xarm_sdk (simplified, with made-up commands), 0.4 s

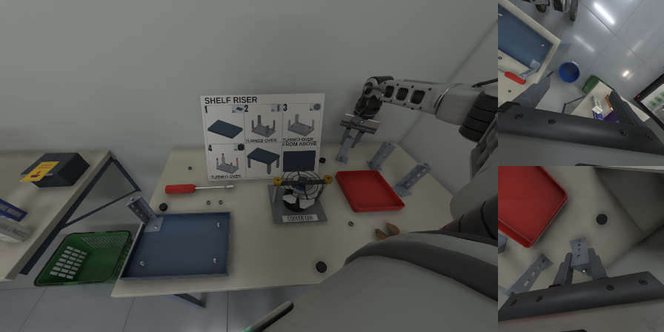R 409 -608 95, 0 0 -100, 84 55 0, 28. L 369 350 310, 0 0 -100, 0 100 0, 110. Base. Head -26 46. Camera 113 -35 496, 63 -30 -72, -44 -90 0
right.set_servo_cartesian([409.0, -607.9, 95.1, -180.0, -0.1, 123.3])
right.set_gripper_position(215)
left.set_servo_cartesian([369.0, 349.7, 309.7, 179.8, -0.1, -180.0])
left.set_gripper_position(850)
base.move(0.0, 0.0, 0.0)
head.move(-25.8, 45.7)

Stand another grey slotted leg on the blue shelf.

right.set_servo_cartesian([408.3, -604.6, 130.3, -180.0, -0.1, 123.3])
right.set_gripper_position(0)
left.set_servo_cartesian([369.1, 350.0, 309.6, 179.8, -0.1, -180.0])
head.move(-25.9, 45.6)
